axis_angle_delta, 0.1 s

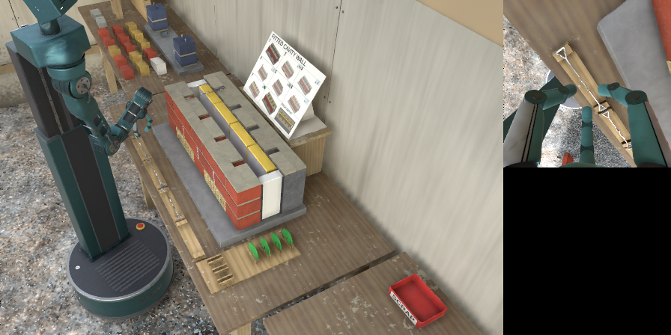R -73 305 866, -2 2 -100, 99 16 -2, 39, tips 0 -28 153, 24 14 153, -24 14 153. Base. Camera 1514 -551 2245, -51 52 -68, 71 70 0

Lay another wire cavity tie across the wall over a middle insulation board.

position: 0.2 -1.1 -3.8; rotation: -0.32 -0.45 0.83 2.6; gripper: 3.9; index: 0.0 0.0 -0.1; middle: 0.0 0.0 0.0
base: 0.0 0.0 0.0
